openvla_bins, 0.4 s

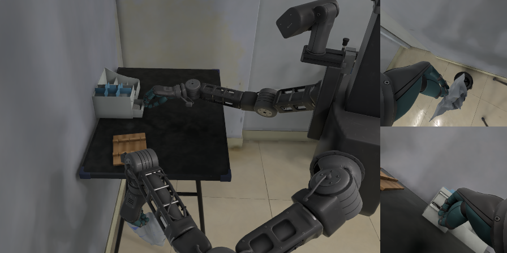R -194 -101 1623, -71 57 41, -70 -49 -52, 5, tips 15 37 125, 24 57 126, 6 58 126, -10 40 66. L -155 276 1082, 23 51 83, 53 -78 33, 0, tips 16 -45 125, 23 -55 127, 4 -44 123, -12 -47 122. Base. Camera 1737, 2 -79 -61

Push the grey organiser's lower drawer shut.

115 127 127 135 138 148 17 128 128 128 128 128 128 128 127 128 128 128 128 128 128 128 128 128 128 0 128 128 128 128 128 128 128 128 128 128 128 128 128 128 128
